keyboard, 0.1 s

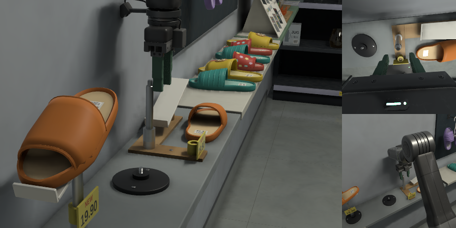R -11 306 1150, 0 100 0, 27 0 96, 50. Camera 464, 1 31 95, 100 -2 0

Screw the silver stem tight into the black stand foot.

> a7 f11 w2
